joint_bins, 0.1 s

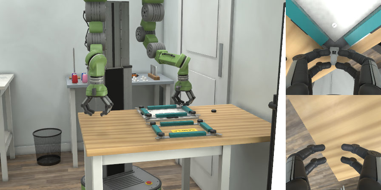R joints 28 14 27 66 130 135 55, 504 -423 74, 0 0 -100, 69 73 0, 37, tips 18 -26 130, 18 26 131, -18 26 131, -18 -26 130. L joints -8 -36 81 45 32 -113 70, 418 172 24, -4 9 -99, -90 -43 0, 15, tips 19 17 130, 18 -14 130, -18 -12 130, -18 13 130. Torso joints 758. Base. Camera 1958 -1179 509, -80 56 -20, 57 82 0

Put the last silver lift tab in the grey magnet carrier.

128 128 128 128 128 128 128 75 128 128 128 128 128 128 128 128 128 128 128 128 128 129 127 128 127 129 127 0 128 128 128 128 128 128 128 128 128 128 128 128 128 128 128 128
